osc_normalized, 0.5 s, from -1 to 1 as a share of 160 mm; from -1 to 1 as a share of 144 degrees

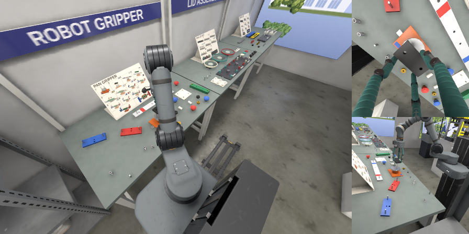R 493 -264 154, -1 0 -100, 100 4 -1, 76. Base. Camera -5 114 792, 44 -47 -77, -73 -69 0

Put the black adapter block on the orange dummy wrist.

[0.032, 0.021, -0.095, -0.001, 0.002, -0.003, -0.01, 0.000, 0.000, 0.000]
